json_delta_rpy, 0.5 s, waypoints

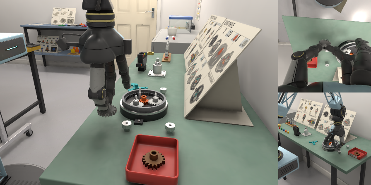R 563 -95 95, 0 2 -100, 8 100 2, 11, tips 0 -19 175, 30 102 173, 0 15 177, -30 107 171. Camera 681 -533 313, -7 91 -40, 100 8 1

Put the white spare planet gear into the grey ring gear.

{"arm": {"position": {"x": 41.6, "y": 100.9, "z": 21.2}, "rotation": {"roll": 0.2, "pitch": 0.2, "yaw": -33.3}, "grip": 0.00, "thumb": {"thumb_x": 0.0, "thumb_y": 14.4, "thumb_z": -5.7}, "index": {"index_x": 0.0, "index_y": -7.2, "index_z": 3.5}, "middle": {"middle_x": 0.0, "middle_y": -21.5, "middle_z": -9.0}, "ring": {"ring_x": 0.0, "ring_y": -7.6, "ring_z": 3.9}}}
